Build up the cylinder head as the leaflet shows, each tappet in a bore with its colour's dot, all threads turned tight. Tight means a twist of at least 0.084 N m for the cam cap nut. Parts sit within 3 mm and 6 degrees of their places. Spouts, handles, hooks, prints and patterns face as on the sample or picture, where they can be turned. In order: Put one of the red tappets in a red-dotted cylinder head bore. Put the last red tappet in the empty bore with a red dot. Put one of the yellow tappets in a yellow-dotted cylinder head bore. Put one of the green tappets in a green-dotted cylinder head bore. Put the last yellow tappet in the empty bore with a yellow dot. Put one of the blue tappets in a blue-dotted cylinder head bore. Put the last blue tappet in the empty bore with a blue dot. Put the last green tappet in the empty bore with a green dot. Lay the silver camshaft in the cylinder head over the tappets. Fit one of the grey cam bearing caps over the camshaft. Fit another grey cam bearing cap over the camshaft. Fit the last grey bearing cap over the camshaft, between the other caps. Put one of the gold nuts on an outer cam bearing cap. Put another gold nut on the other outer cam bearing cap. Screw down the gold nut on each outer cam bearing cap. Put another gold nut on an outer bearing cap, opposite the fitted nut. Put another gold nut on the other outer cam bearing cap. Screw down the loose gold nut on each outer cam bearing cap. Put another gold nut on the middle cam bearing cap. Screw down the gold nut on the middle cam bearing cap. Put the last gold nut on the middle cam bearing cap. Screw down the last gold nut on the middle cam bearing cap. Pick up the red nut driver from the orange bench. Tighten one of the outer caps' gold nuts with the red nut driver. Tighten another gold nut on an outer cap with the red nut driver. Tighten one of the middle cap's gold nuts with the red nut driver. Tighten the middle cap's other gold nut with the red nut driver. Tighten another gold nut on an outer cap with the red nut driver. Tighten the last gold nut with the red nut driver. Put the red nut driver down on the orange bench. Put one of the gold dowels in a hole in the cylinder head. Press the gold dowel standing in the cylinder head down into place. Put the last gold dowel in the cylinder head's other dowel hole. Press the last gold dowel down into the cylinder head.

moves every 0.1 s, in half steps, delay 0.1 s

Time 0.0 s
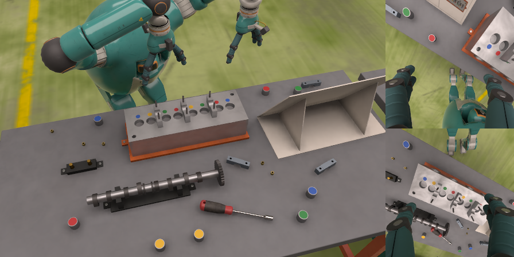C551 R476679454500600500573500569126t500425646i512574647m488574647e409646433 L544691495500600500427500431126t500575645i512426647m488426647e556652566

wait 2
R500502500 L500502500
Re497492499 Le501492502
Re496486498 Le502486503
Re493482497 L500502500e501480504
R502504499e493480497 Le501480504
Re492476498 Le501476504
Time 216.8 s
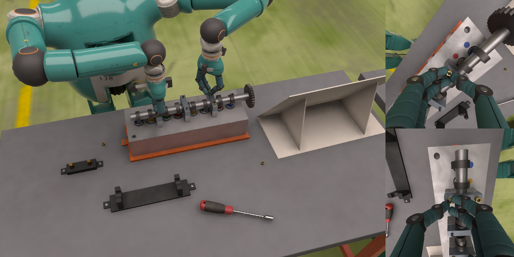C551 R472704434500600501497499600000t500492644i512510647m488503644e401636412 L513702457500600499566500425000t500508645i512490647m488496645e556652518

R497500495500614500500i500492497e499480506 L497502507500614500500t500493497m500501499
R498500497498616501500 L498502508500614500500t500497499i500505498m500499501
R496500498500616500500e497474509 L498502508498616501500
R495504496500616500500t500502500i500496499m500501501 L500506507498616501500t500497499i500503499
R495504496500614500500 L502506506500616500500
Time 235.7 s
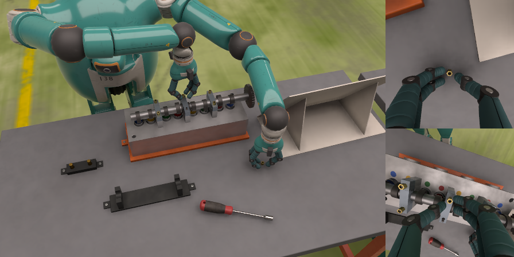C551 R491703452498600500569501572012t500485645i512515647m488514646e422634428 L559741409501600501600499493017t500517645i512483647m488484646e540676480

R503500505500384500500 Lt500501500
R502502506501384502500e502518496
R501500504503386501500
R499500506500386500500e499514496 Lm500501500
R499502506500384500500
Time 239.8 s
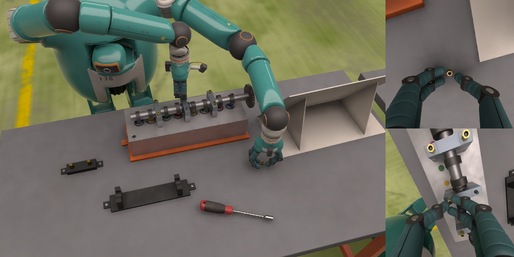C551 R489704454500600500476500403000t500491644i512510647m488502644e421616439 L559741409500600501600500493017t500517645i512483647m488483646e540676480

R505500507500616500500e508472540 Li500501500
R505502507502614499500t500504499i500490496m500499500e508474540
R506502505500606500500e509480538
R505500504500566500500e508488526
R502502503500524500500
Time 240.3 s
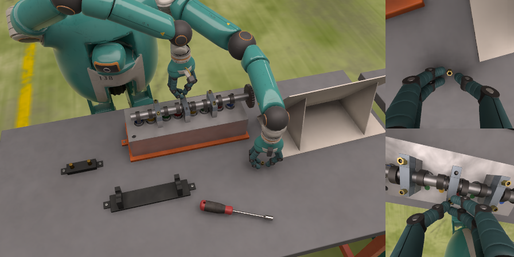C551 R490704454500600500408500461000t500492644i512510647m488503644e424610449 L559741409500600501600500493016t500517645i512484646m488484646e540676480

Li500499500
Lt500500501
Rt500502499i500491497
Rt500501500i500497499m500499500
R499502503500488500500t500499500i500501500m500501500
R498500501500450500500t500498500i500502500m500502500 Lt500501500
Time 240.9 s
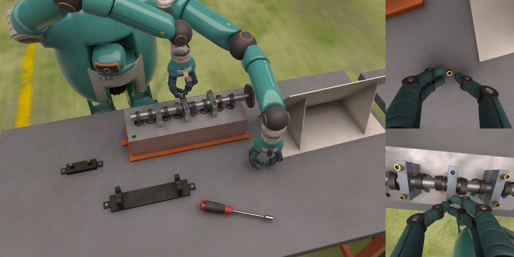C551 R490703454500600500408500461000t500492645i512511647m488503645e423610449 L559741409501600500600499493016t500517646i512484646m488483647e540676480

R496500501501410502500t500496500i500503500m500504500
R495500496501390502500t500495500i500503499m500505500e490526456
R497502495500386500500t500497500
R498500494500386500500i500502499e492524467
R497502492500386500500t500499500i500501500m500504501
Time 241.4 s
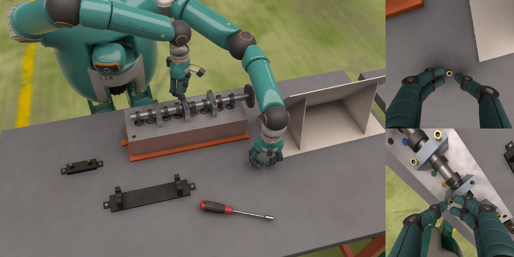C551 R489703454500600501480501402007t500487645i512515647m488508644e421616439 L559741409501600500600499493017t500518645i512484646m488483646e540676480

R500500493500384500500t500498501i500499500m500505502e494528470
R502500492500384500500i500499500m500505502
R503500493500386500500e499530477
R502502496500386500500t500499500
R505502497500384500500m500501500e500528483
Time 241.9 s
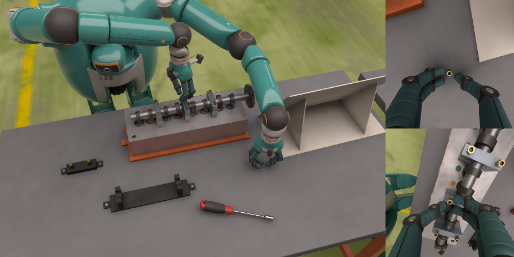C551 R489703452500600501577500436012t500485646i512515647m488513646e420624431 L559741409501600500600499493017t500518645i512484646m488483646e539676480

R505502497500384500500m500501500
R505502497500384500500
R506500498500386500500e504524492
R506500501498386501500
R507500503500386500500
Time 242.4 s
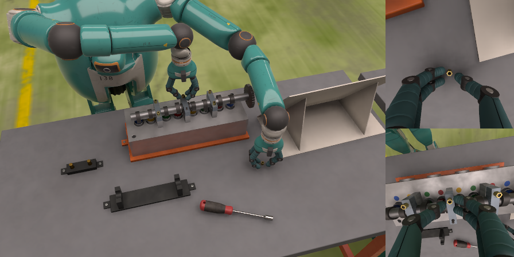C551 R491703452500600500593500537012t500485645i512515647m488514646e421632428 L559741409501600500600499493017t500518645i512484646m488483647e539675480

R504502502500384500500e504522492
R504502502500384500500
R503500505500386500500e505516497
R502500506500386500500
R501500504500384500500
